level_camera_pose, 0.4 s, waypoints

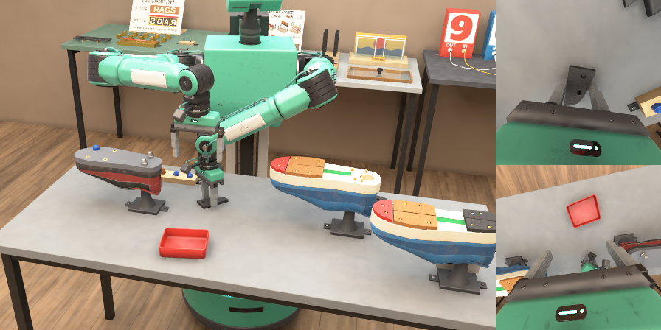R -123 624 1287, 0 100 -1, -98 0 22, 110. L -108 890 1502, 1 100 0, -54 1 84, 45. Base. Camera 907, 1 45 89, 100 -2 0
R469656572500600499402500522110 L473722626501600500446501584045 B500500500

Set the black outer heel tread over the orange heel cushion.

R469656572499600499402500522110 L473722625501600500446501584041
